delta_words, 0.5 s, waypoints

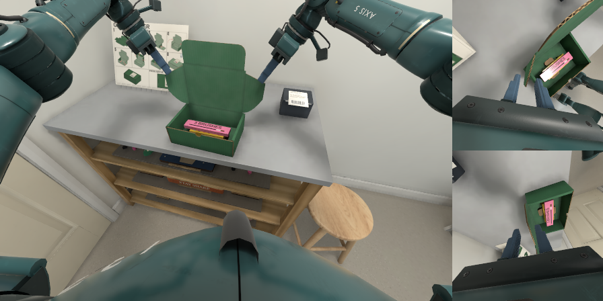R 115 218 514, -46 88 14, -36 -4 -93, 30. L -198 217 573, 42 90 14, 37 -3 -93, 30. Base. Head 3 47. Camera 436, 0 73 68, 100 0 0

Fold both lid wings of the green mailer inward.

R left 17 down 30 away 3 cw 1 close 30 L right 14 down 30 away 4 ccw 1 close 30 B500500500
